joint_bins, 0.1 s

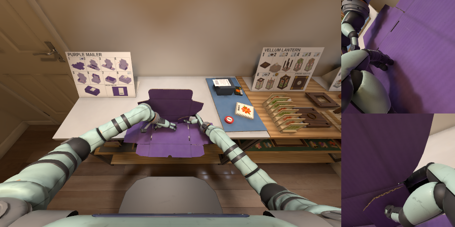R joints 12 26 -27 91 73 -19 39, 492 -85 847, 19 92 -34, 98 -20 0, 7, tips 12 30 103, 18 49 105, 3 51 105. L joints 42 29 -51 86 90 -68 -29, 440 35 805, 7 -1 -100, 1 100 -1, 81, tips 13 20 97, 17 -99 98, 2 -99 97. Torso joints 291. Base. Head 0 49. Camera 107 2 1412, 60 0 -80, 0 -100 0

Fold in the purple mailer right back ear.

130 136 121 129 140 133 121 37 128 127 128 128 128 128 128 129 127 128 128 128 129 128 128 129 255 128 128 128 128 128 128 128 128 128 127 128 128 128 128 128
